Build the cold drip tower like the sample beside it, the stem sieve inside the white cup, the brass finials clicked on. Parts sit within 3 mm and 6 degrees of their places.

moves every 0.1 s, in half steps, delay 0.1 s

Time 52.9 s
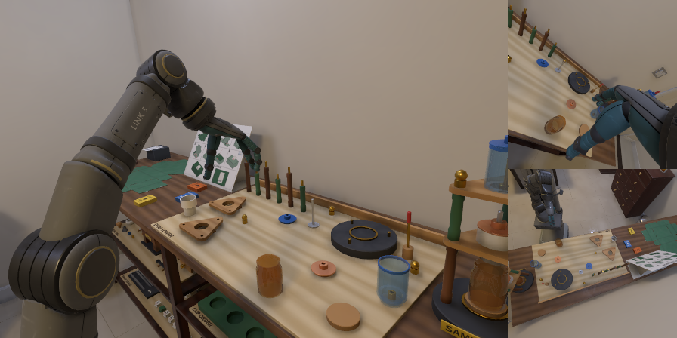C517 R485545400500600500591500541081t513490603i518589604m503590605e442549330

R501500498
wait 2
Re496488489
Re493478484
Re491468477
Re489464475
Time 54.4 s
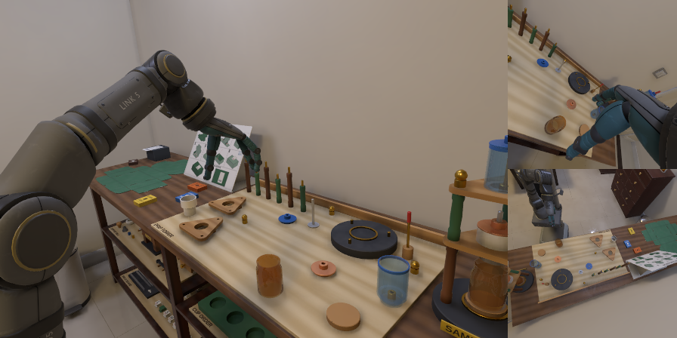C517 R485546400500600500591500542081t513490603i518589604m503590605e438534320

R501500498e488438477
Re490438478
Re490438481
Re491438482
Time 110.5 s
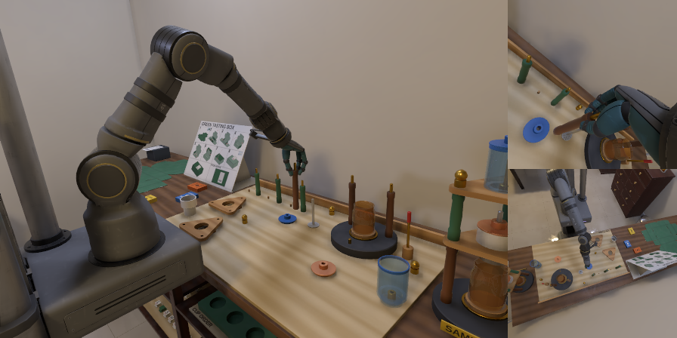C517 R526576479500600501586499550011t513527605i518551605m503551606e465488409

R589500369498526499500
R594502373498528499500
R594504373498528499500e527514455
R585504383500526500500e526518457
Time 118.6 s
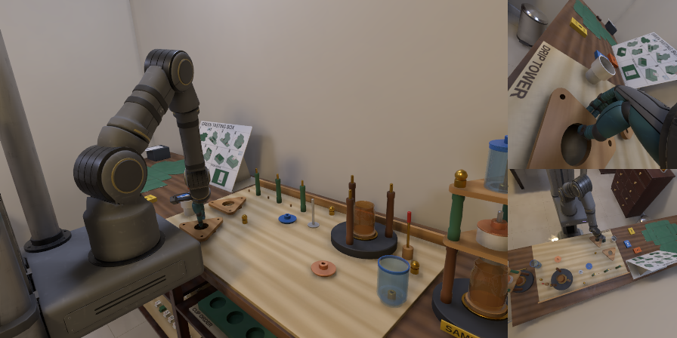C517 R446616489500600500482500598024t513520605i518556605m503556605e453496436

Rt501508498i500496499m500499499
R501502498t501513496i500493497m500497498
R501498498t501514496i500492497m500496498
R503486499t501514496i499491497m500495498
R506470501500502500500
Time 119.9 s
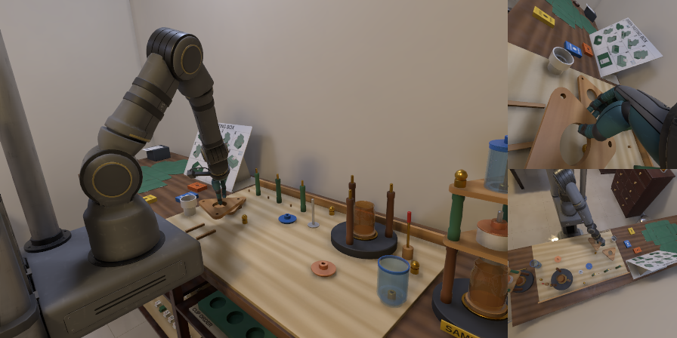C517 R467597490499600499500501600021t513521604i517555605m503555605e462489417

R643414498503530499500
R642418496503530499500
R640426490500528500500
R639432488500528500500
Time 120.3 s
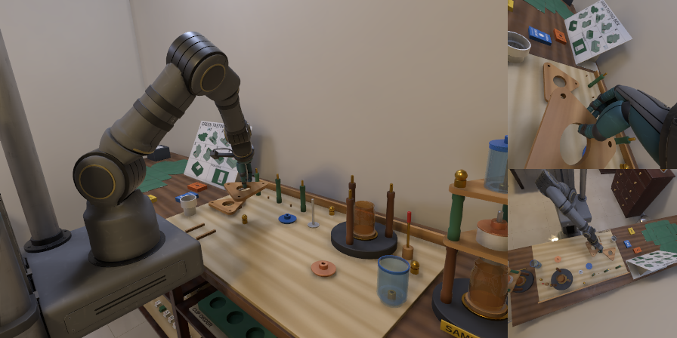C517 R489584490500600500517500599021t513521604i517555605m503555605e475495400

R640436481500528500500e526530466
R641440478500530500500e522528475
R642446471500530500500
R642452467500530500500
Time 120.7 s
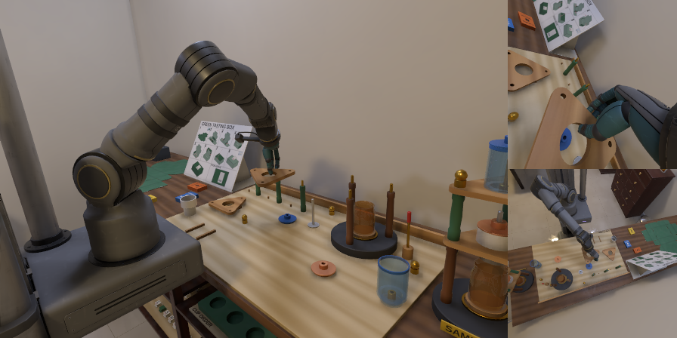C517 R511574488500600500532500595021t513521604i517555605m503555605e480500393

R641456458500530500500
R639460448500530500500
R637466438500530500500
R634468431501530498500
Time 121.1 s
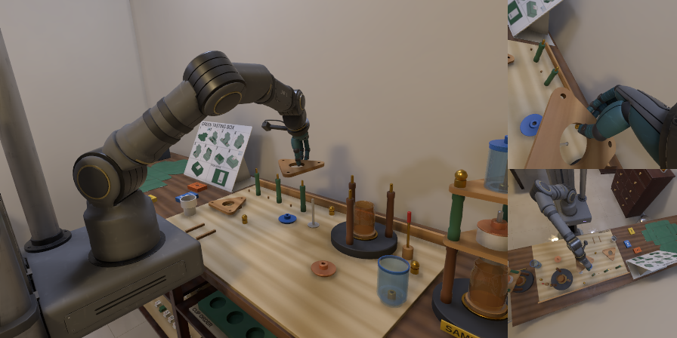C517 R533567482499600500547500589021t513521604i517555605m503555605e483504392

R629474422501530498500e518530493
R625480416499530497500e518532493
R621494410498532499500
R617508410498532499500
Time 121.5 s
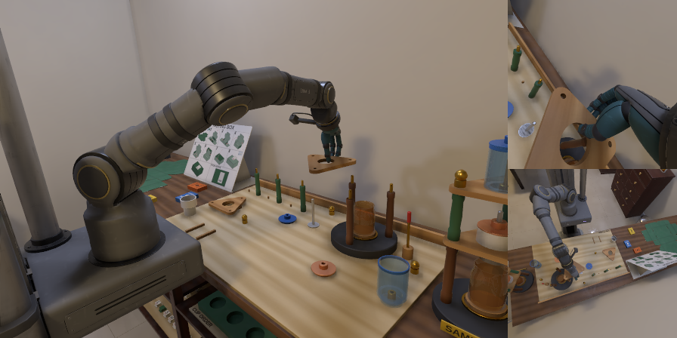C517 R551564472500600501559500581021t513521604i517555605m503555605e485508391

R603524417500530500500
R588534430500528500500
R565536448500520500500
R544532465499514497500
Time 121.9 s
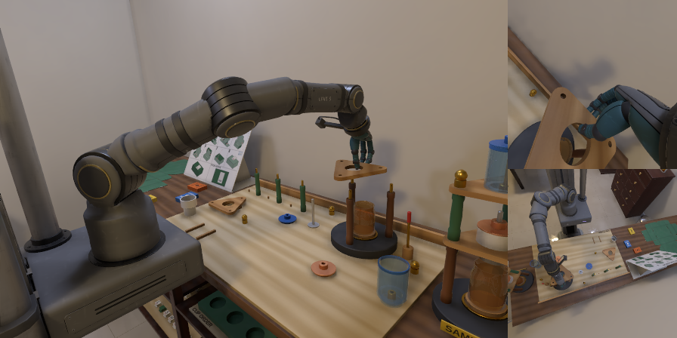C517 R570567458499600500572500569021t513521604i517555605m503555605e489515392

R524522480499508497500
hold
hold
Rt500514496m501496499
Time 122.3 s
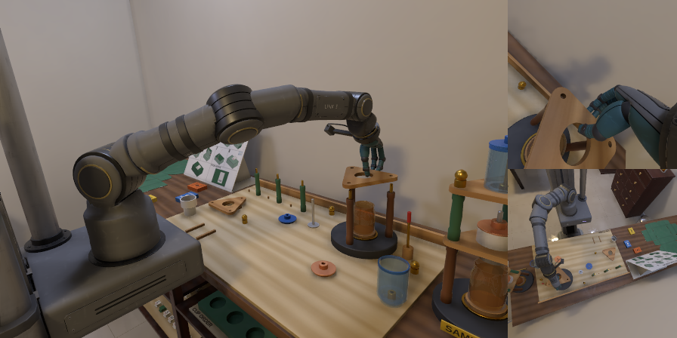C517 R574571454500600500575500566021t513521604i517555605m503555605e490518393

R500498500
hold
R500498500
R502502501499498502500
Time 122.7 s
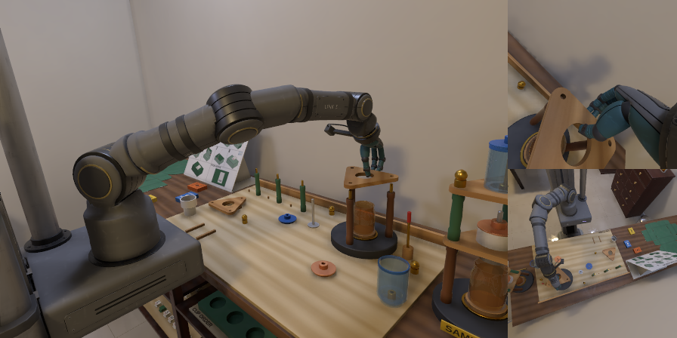C517 R574571454501600500575500566021t512522604i517555605m504555605e490518393

R501508503498498504500
R503512503498496504500
R503514503498496504500
R502514501
